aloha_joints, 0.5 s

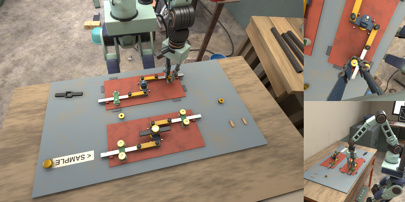R joints -44 30 -24 119 21 35 58, 410 169 65, 0 1 -100, -80 -60 0, 22. Torso joints 323. Base. Camera 863 -27 615, -51 12 -85, 20 98 2
[-0.766, 0.520, -0.416, 2.085, 0.370, 0.607, 1.013, 0.16, 0.323, 0.000, 0.000, 0.000]

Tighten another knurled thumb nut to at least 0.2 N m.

[-1.014, 0.597, -0.720, 2.089, 0.639, 0.679, 1.969, 0.07, 0.322, 0.000, 0.000, 0.000]
